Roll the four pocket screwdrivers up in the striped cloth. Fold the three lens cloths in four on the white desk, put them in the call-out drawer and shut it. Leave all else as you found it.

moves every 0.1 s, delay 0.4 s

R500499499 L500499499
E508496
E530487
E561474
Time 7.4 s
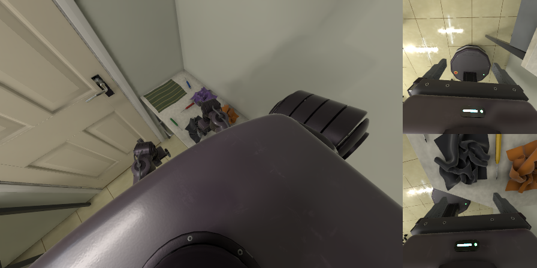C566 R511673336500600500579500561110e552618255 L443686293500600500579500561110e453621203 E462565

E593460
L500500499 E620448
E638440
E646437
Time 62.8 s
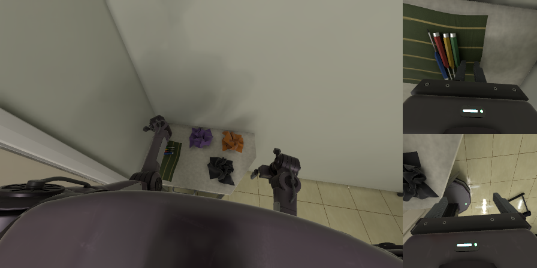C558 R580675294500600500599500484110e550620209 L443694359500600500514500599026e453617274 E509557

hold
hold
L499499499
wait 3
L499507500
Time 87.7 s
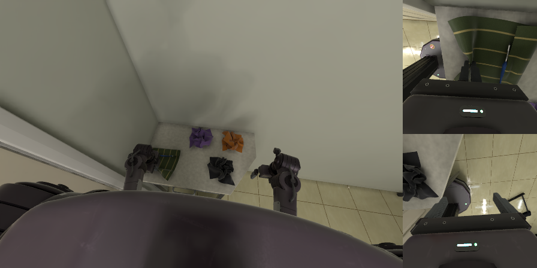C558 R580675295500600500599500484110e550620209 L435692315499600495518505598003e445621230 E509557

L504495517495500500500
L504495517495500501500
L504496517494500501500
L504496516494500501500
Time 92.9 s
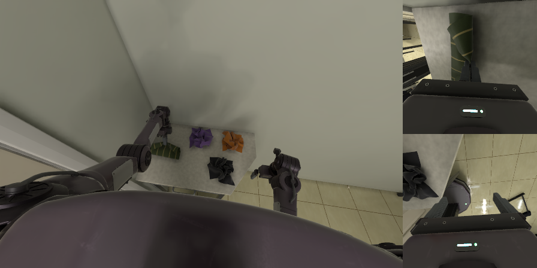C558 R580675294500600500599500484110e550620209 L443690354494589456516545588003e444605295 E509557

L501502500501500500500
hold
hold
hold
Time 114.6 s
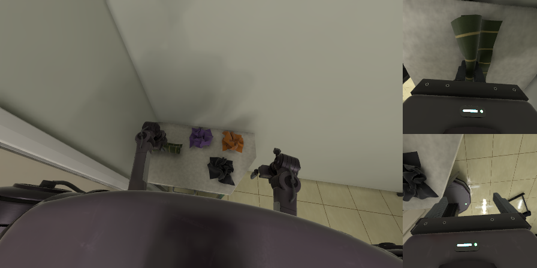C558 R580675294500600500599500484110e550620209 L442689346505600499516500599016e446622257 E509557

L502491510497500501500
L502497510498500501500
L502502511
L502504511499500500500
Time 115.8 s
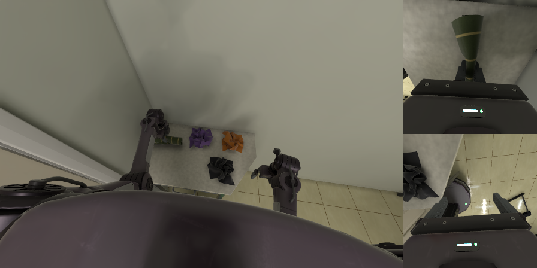C558 R580675294500600500599500484110e550620209 L445685359504600491516508598016e445617274 E509557

L502506513504500501500
L501502508
hold
hold
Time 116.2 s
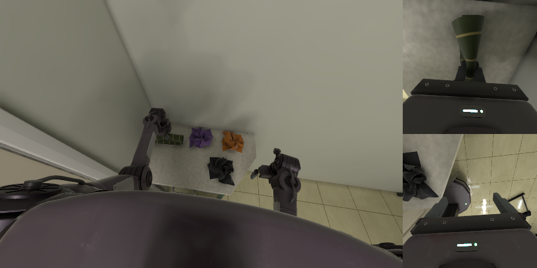C558 R580675294500600500599500484110e550620209 L445689366504600496516503599016e444615280 E509557

hold
L500499499
L501500501501500500500
L502501508507500500500
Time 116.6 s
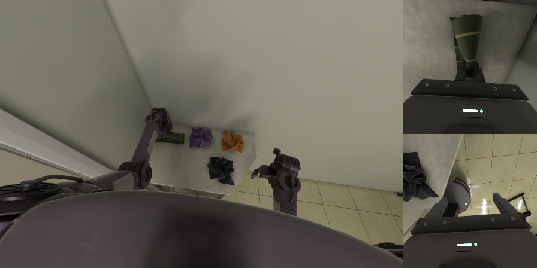C558 R580675294500600500599500484110e550620208 L446690370503600499516500599016e444614282 E509557

L502503514513500500500
L503504517516500500500e495504492
L503504518517500500500
L502503517518500498500
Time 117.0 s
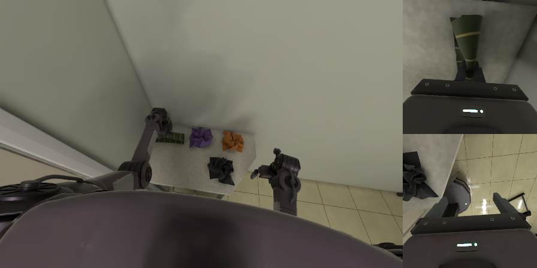C558 R580675294500600500599500484110e550620209 L446691370503600500516500599016e444614282 E509557

L502504514518500497500
L503503513518500497500
L503501512517500498500
L501500507511500499500
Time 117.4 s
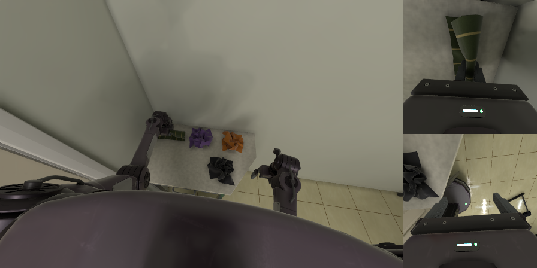C558 R580675294500600500599500484110e550620209 L447693378503598522516478596016e442616278 E509557

hold
hold
hold
L500498498499500500504
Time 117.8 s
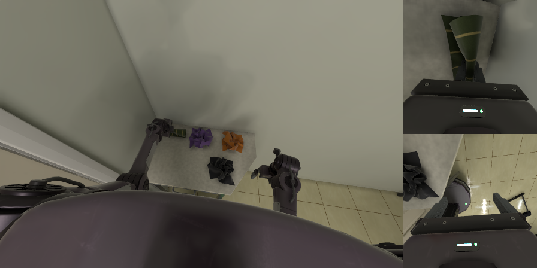C558 R580675294500600500599500484110e550620209 L448695385507588547514453587016e442618272 E509557

L500497497498500500510
L500497497498500500504
L500498497499500500514
L500498497499500500500
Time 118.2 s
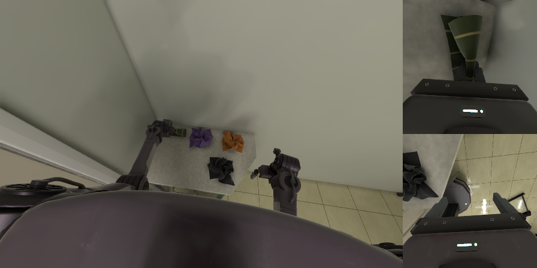C558 R580675294500600500599500484110e550620209 L448695385507587550514450585016e442618272 E509557

L500498496498500501514
L500497497
L499498497498500500512
L499498496497500500500
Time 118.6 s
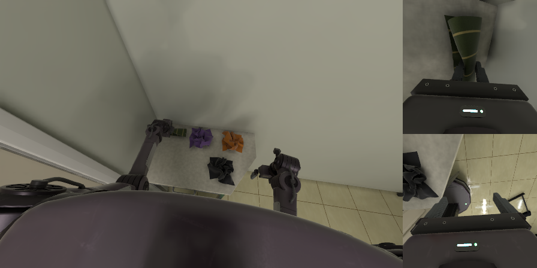C558 R580675294500600500599500484110e550620209 L448694384507588548514452587026e442618272 E509557

L500498496496500501508
L500498496495500501500
L499498496495500501508
L499498496495500501500
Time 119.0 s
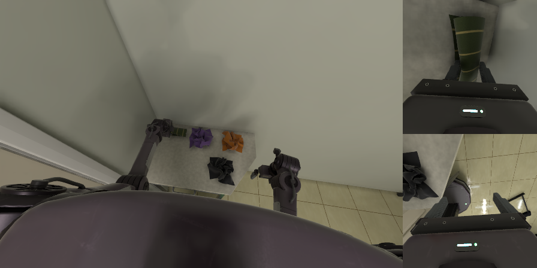C558 R580675294500600500599500484110e550620209 L448694383507589545514455588047e442618272 E509557

L500498497495500500507
L500498497495500500500
L500498496495500501508
L500496496494500501500
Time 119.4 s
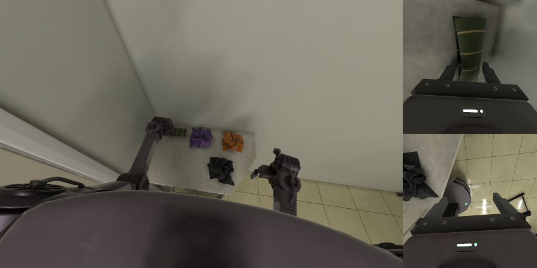C558 R580675294500600500599500484110e550620209 L448693382505592539515461591063e442618273 E509557

L500493497493500501508
L500493497493500501500
L500493496494500501500
L500490496495500501500
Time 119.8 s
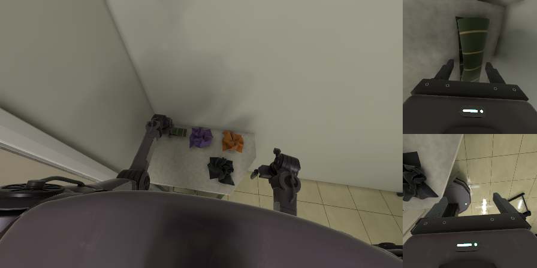C558 R580675294500600500599500484110e550620209 L448693381505595531515468594078e443617276 E509557

L500487495496500501500
L500486495497500500500
L500486495497500500500
L500486496497500500500
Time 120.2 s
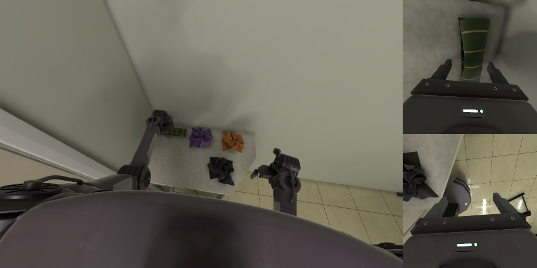C558 R580675294500600500599500484110e550620209 L447690380503598522516478596086e443615280 E509557

L500486497498500500500
L500491497
L500497498499500501500
hold
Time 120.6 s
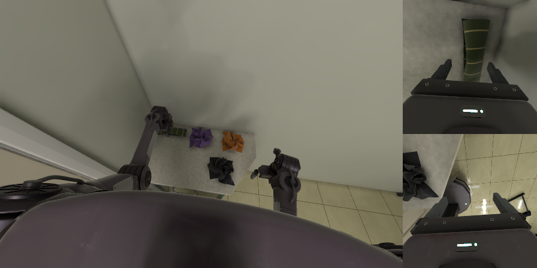C558 R580675294500600500599500484110e550620209 L448685378502599516516484597086e444615280 E509557

hold
hold
hold
R498500500500494500496 L505499492499507500497
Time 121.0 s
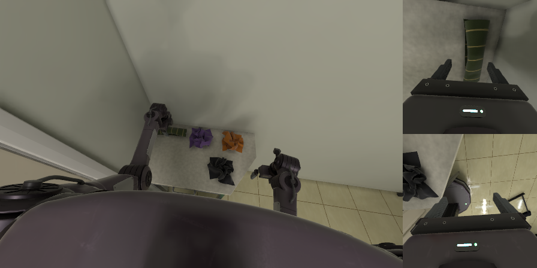C558 R580675294500600500599500484110e550620209 L448681377502599514516486598086e444615280 E509557

R495500500500489500491 L510498486498515501500
R495501500500487500500 L511498483498517502500
R495501500500487500487 L511499483498517501494
R495500501500487500500 L511499483498518501500
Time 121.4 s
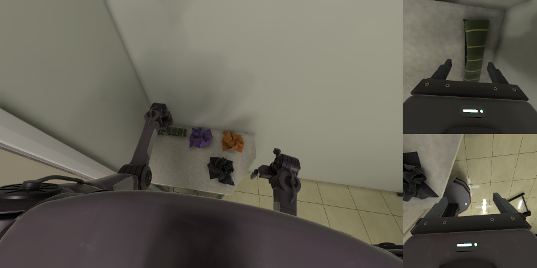C558 R580675294500600500599500486110e550620209 L448681377502599513517486598086e444615280 E509557

R495500501500487500489 L511499484498518501497
R494501501501487500500 L511499484497517502500
R494501501501487500496 L511499484497517502500
R494501500500486500500 L510498484498517501500
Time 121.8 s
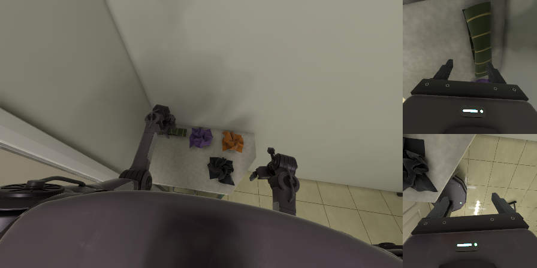C558 R578676295500600499600500505097e550620209 L453681370503599510542490590079e444617276 E509557

R495501500500487500496 L510499483498517501496
R495500501500487500500 L510499484498517501500
R495500501500487500495 L510499484498517501500
R495501501500487500500 L510499484497517502500
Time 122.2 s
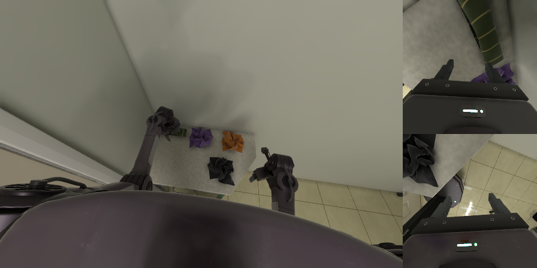C558 R575676296500600500597500526088e550620208 L457680364502600505565494575076e445618272 E509557

R495501501500487500497 L511498484498517502495
R494500500500488500500 L513498484499517501500
R493500499500490500497 L514500484499517500500e503501497
R493501499500490500500 L515499485500517500500
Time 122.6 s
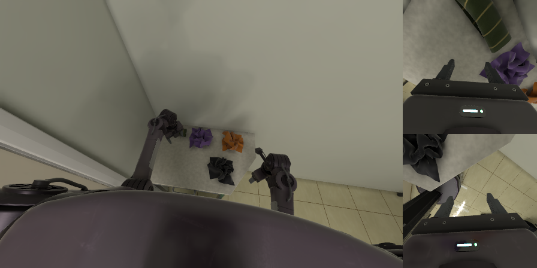C558 R573677296500600500589500545079e550620209 L462680357501600502583498556072e446620269 E509557

R493501500500490500497 L515499485500517500496
R493500500501490500500 L515500484500517500500
R494500500501490501497 L515500484500516500500
R493501500500490501500 L515499484499516500500
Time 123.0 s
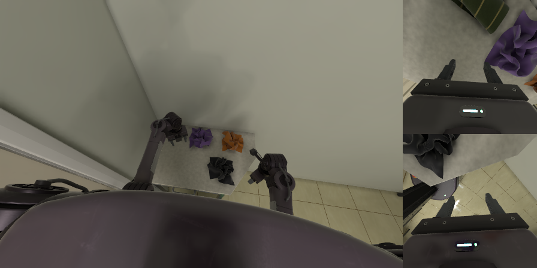C558 R570677297500600500580500560073e550620209 L467680350500600500595500532067e447620266 E509557

R493501500500490500500 L514499485499517500497
R493501500500490499500 L514500485500517500500
R493501499500490500495 L515500485500517499497
R493500499500490500500 L515499485500517499500
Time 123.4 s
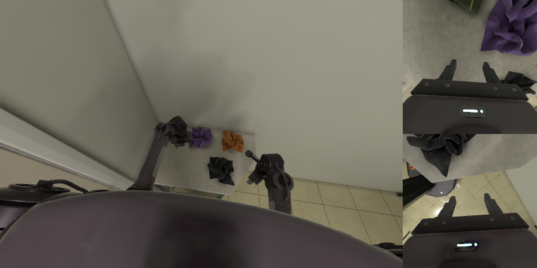C558 R567677297500600500570500572067e550620209 L474680344500600500600500507063e448621262 E509557

R493500499500490500497 L515499485500517500500
R493501500500490500500 L515500484500517500500
R493501500500490500497 L515500484500516500496
R493500500500490500500 L515499485500516500500
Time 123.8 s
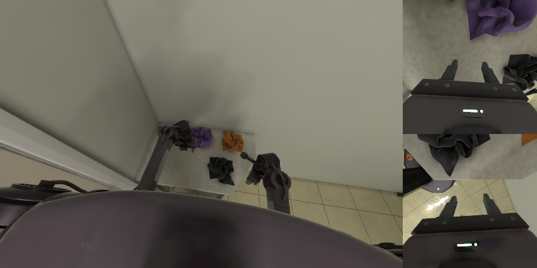C558 R564678297500600500558500582062e551620209 L481680337500600500598500480057e449622259 E509557

R493500500500490500496 L514499485500517500500
R493501500500490500500 L514500485500517500500
R493501500500490500500 L514500484500517500497
R493500500500490500500 L514499484500517500500
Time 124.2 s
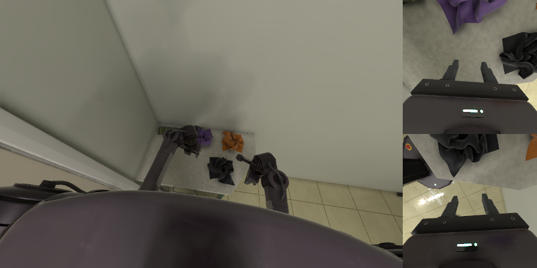C558 R561679298500600500544500590056e552620209 L488680331500600500590500456053e450622256 E509557

R493500500500490500496 L515500485500516500500
R490503500500489502500 L515502486500516499500
R487505500501489503500 L514504488501516498496
R486506500501489503500 L515506488501516497500
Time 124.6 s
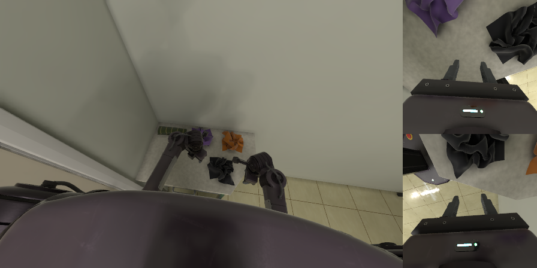C558 R558679298500600500530500595052e553621210 L494680324500600500575500434050e451622254 E509557

R487506500500489502497 L515506488501517497500
R487506501500489502500 L515505487501516497500
R487507500500489503500 L515505487501516497497
R486506500500488503500 L515506487501516497500
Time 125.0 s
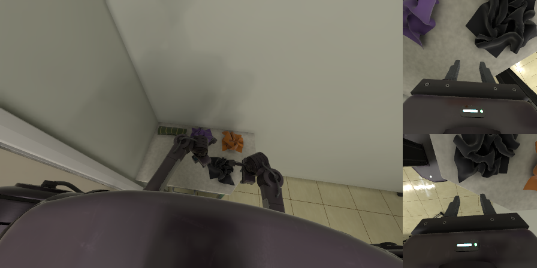C558 R554681299498600500513500599048e552621210 L501681319502600501556500417046e450623254 E509557

R486506500500488503496 L515505488501516497500
R487506501500489503500 L515505488501516497500
R488506500500490503500 L513505488501515498500
R492503499 L508503492500509499500
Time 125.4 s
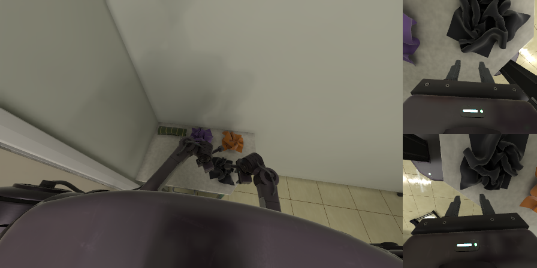C558 R548684299494600499496501600045e551621212 L508684313506600502533500406043e445622257 E509557

R497500499500498500500 L503501497500503499500
hold
hold
hold
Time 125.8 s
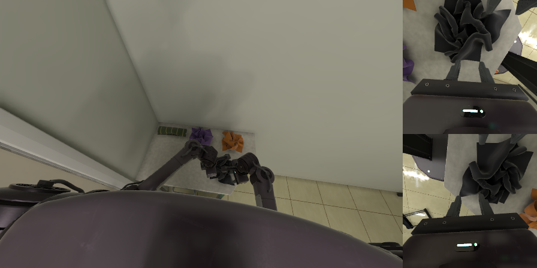C558 R543687299490599498480500598041e550621214 L514687308510600501511500401043e442621261 E509557

hold
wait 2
R500499498 L499499499
hold
hold
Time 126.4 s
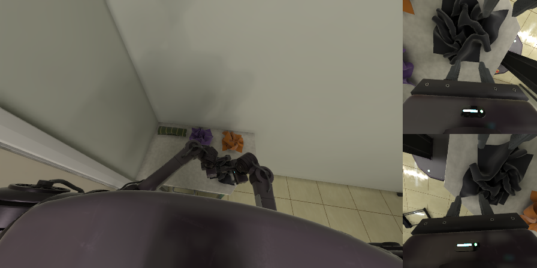C558 R542687299490599497479500598041e550622214 L514687308511599501510500401043e442621262 E509557

hold
R498508500 L501508499
R497517500 L503517499
R497521501 L503520499
R497519501 L503519499
R498513499 L501513499
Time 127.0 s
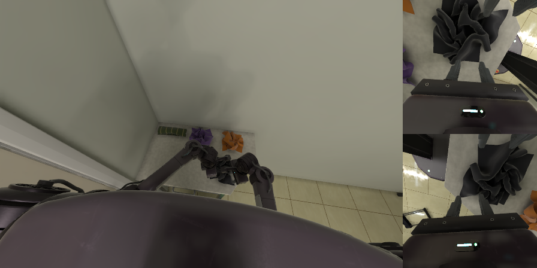C558 R543687299490599497479500598041e550621214 L514687308511599501510500401043e442621262 E509557

R499506499 L500507499
R499503499 L500504499
R499503500 L499503499
L499502499
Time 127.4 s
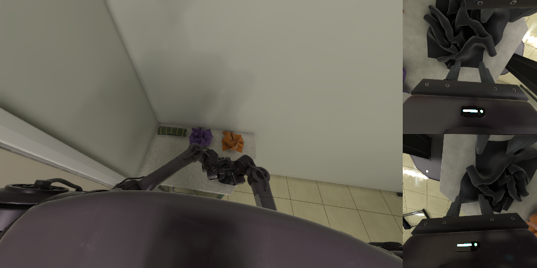C558 R541695300490599497479501598041e556622216 L516695308510599501510500401043e439620266 E509557

R500501499 L499501499500500500497
hold
R500500499500500500494 L499501499500500500492
R500500499
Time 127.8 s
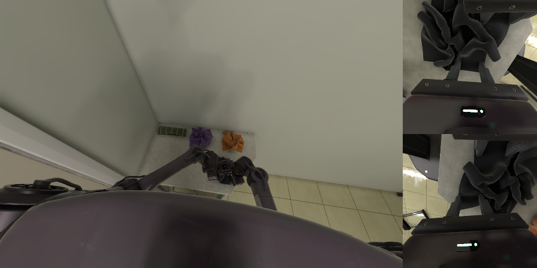C558 R541697300490599497479500598041e557622217 L516697308511599501510500401043e439620267 E509557

hold
hold
hold
hold
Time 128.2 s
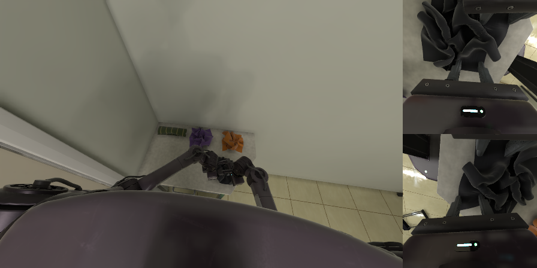C558 R541698300490599498479500598041e558622217 L516697308511599501510500401035e439620267 E509557

R500500499500500500494 L499501499500500500494
hold
hold
hold
hold
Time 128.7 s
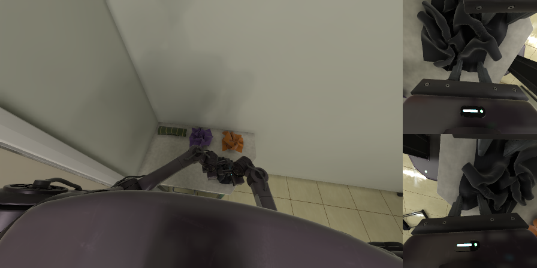C558 R541698300490599498479500598035e558622217 L516697308511599501510500401036e439620267 E509557

hold
R499500499500500500494 L499501498500500500494
hold
R500500499
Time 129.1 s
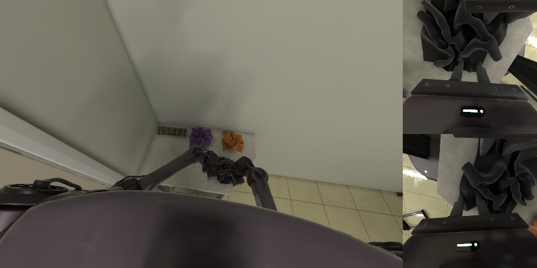C558 R541698300490599498479500598030e558622217 L516697308511599501510500401030e439620267 E509557

hold
hold
hold
R500500499500500500494 L499501498500500500494
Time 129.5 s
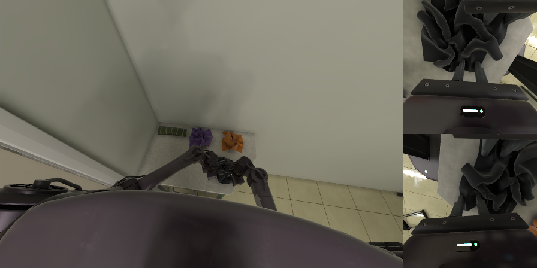C558 R541698300490599498479500598029e557622217 L516697308511599501510500401024e439620267 E509557

hold
hold
hold
hold
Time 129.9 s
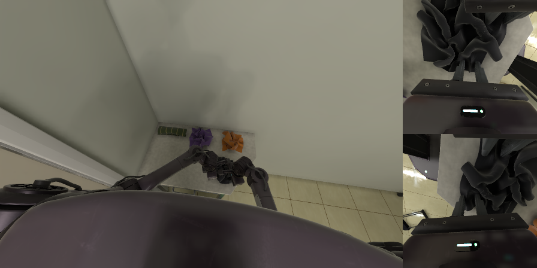C558 R541698300490599498479500598018e558622217 L516697308511599501510500401024e439620267 E509557

L499501499
R499500499500500500494 L499501499500500501494
hold
L500501499500500500500
R500500500
hold
